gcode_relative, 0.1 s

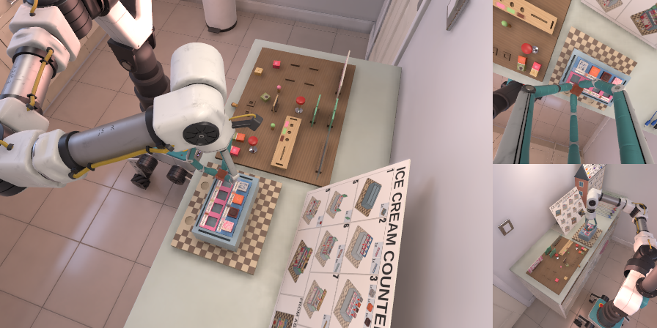R 498 -357 995, 2 -1 -100, -1 -100 1, 18, tips 0 -13 197, 16 6 199, -14 5 198. Base. Camera 695 -618 1615, -22 43 -88, 92 39 -4

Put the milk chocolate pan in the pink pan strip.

G91 G1 X3.2 Y-20.9 Z-5.4 A-0.2 B0.1 C1.3 S2.9
